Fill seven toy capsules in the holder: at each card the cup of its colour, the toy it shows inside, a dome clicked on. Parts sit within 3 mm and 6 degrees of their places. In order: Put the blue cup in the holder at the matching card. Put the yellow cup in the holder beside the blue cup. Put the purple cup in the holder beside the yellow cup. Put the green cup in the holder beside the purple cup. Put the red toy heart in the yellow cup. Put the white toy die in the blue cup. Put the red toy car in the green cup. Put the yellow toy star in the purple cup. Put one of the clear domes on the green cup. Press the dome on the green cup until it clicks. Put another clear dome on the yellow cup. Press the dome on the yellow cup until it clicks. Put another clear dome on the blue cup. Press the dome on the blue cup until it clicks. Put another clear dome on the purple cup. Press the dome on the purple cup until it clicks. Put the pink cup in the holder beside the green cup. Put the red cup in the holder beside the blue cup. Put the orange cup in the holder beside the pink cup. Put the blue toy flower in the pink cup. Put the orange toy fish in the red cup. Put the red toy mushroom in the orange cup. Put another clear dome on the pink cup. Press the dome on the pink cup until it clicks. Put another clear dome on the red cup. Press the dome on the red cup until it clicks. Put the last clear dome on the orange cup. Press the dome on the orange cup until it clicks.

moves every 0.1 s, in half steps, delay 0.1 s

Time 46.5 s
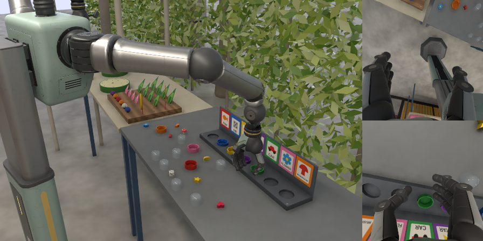C525 R556673517497600503427496568045t500468645i523529646m500530647r477530647e512562474 L387578628500600499568499426126t500576645i523426647m500426647r477426647e314509649

R459498453500466500500t500502500
R459500453501466502500
R457500452501466502500
R457500452500464500500
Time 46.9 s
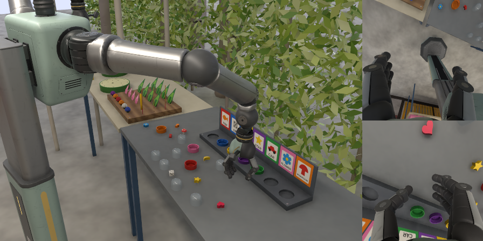C525 R547673507496600503411495546042t500469645i523528646m500529647r477529647e507560462 L387578628500600499568499426126t500576645i523426647m500426647r477426647e314509649

R457500452500464500500
R457502452500466500500
R456502453500466500500
R456504453500464500500
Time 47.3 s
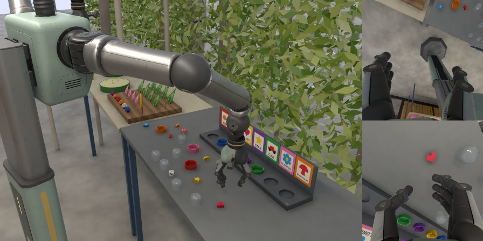C525 R538673496496600502402496521042t500469645i523528646m500529647r477529647e501560450 L387578628500600499568499426126t500576645i523426647m500426647r477426647e314508649

R459506453500464500500
R460510455500466500500
R470512467500476500500
R482512481499484498500
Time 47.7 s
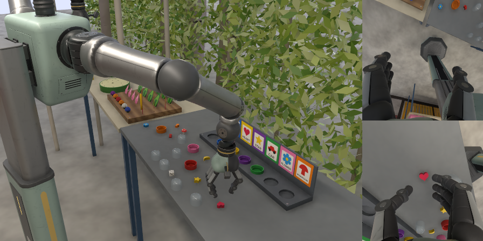C525 R529675487496600501400496495042t500469645i523528646m500529647r477529647e493561440 L386578628500600499568499426126t500576645i523426647m500426647r477426647e314508649

R492508491500492500500
hold
R498500501500500500500
R498500501
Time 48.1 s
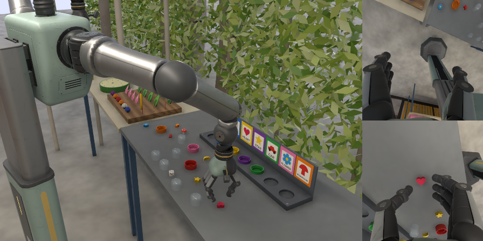C525 R528677485496600500401497490042t500469645i523528646m500529647r477529647e492561439 L387578628500600499568499426126t500576645i523426647m500426647r477426647e314508649

hold
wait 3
R499510498499498498500t500503500i500497500m500496500r500496500
R501520497t500505500i500495500m500495500r500495500
R501530497498496501500m500495500r500495500
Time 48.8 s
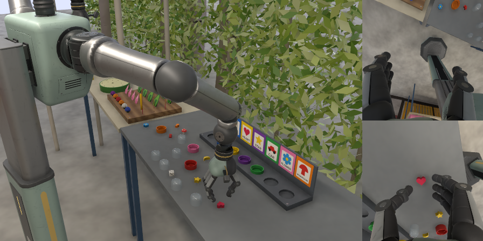C525 R528677485497600500401497489041t500470645i523528646m500528647r477528647e492562439 L386578628500600499568499426126t500576645i523426647m500426647r477426647e314508649

R502534499500496500500t500505500i500496500m500495500r500495500
R500528500499498498500t500502500i500499500m500498500r500499500
R499518498t500505499i500498499m500497499r500498499
Rt500502500i500499500m500499500r500499500
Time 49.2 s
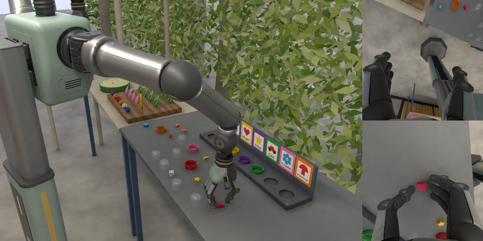C525 R528684485497600499401497487030t500475645i523523646m500523647r477523647e495562443 L387578628500600499568499426126t500576645i523426647m500426647r477426647e314509649

R497502499t500503500m500498500r500498500
Rt500500501m500500501r500500501
Rt500503500i500497500m500496500r500497500
Rt500506500i500493500m500493500r500493500
Rt500510500i500490500m500494500r500490500
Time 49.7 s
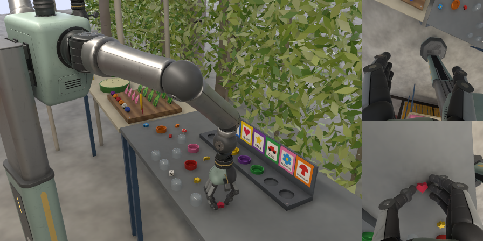C525 R528685485497600499401497487026t500477645i523522646m500521647r477521647e496563443 L387578628500600499568499426126t500576645i523426647m500426647r477426647e314509649

Rt500505500i500494500m500494500r500495500
Rt500505500i500495500m500494500r500495500
Rt500502500i500499500m500498500r500499500
Rt500505498i500498499m500497499r500497499
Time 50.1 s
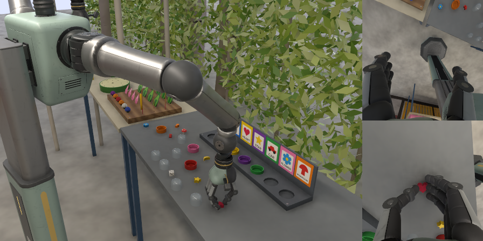C525 R528685485497600499401497487013t500484645i523513646m500514647r477514647e496563443 L386578628500600499568499426126t500576645i523426647m500426647r477426647e314508649

Rt500505498i500498499m500497499r500497499
hold
hold
R498484501
R501464504500502500500
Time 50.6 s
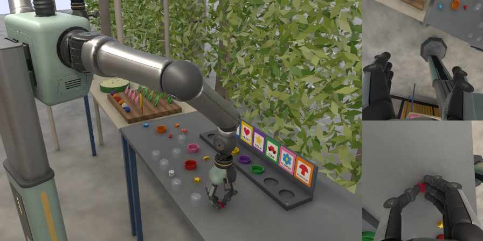C525 R528685485497600499401497487009t500487644i523511646m500513647r477510646e496563443 L386578628500600499568499426126t500576645i523426647m500426647r477426647e314509649

R505448525500510500500
R510438551500520500500
R518450577500528500500
R525470594500532500500
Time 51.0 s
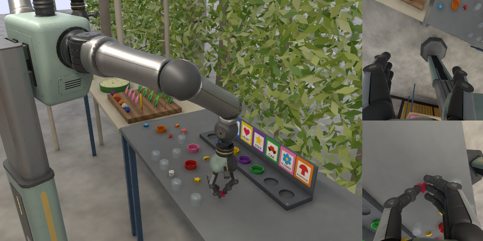C525 R529674490497600499400497495009t500487644i523511646m500514647r477510646e495561442 L386578628500600499568499426126t500576645i523426647m500426647r477426647e314508649

R525486601500534500500
R524494602500534500500e543508577
R524498602500534500500
R523502601500534500500
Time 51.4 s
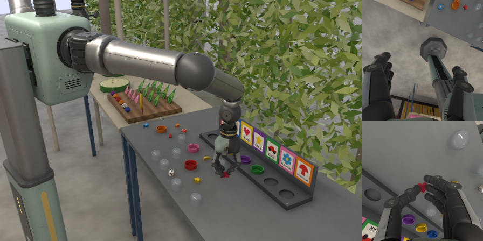C525 R535670512497600500402497520009t500487644i523511646m500514647r477510646e505561457 L387578628500600499568499426126t500576645i523426647m500426647r477426647e314508649

R526502603501534497500
R525502601501534497500
R524500600502532499500
R524502602500532500500e514512599
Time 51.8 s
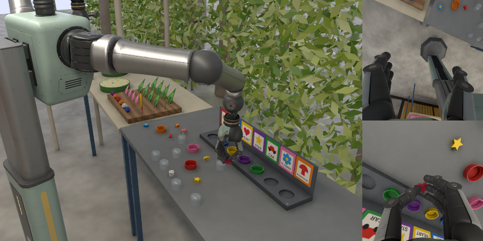C525 R541670535497600501411497545009t500487644i523511646m500514647r477510646e512564477 L387578628500600499568499426126t500576645i523426647m500426647r477426647e314508649

R525504601499534498500e508512604
R525504601501534497500e503512607
R520510590502530499500e495516600
R517516578502526499500e489522590
